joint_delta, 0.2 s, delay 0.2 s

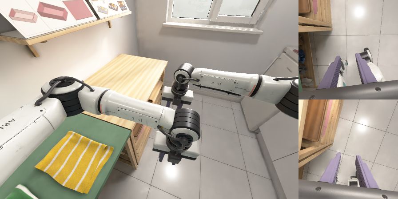R joints 84 28 -94 86 -97 79 70, 521 -121 861, 6 3 -100, -21 -98 -4, 40. L joints 82 -2 -97 104 -99 88 95, 290 -72 862, 1 4 -100, -21 -98 -4, 40. Torso joints 367. Base. Head 0 45. Camera 152 0 1338, 71 0 -71, 0 -100 0

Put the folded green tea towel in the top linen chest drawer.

R500500500501499499501500 L500499500499500501500500 B500500624 E500500
